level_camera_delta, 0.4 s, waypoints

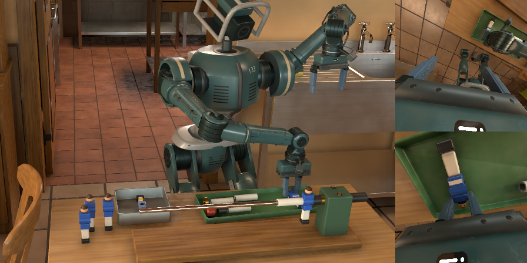R 371 963 1766, 0 100 0, -97 0 -26, 31. L 476 612 1885, 0 100 0, -91 0 -41, 110. Base. Camera 984, 2 39 92, 100 -5 0

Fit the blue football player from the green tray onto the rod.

R492466496500500500469 B500500500
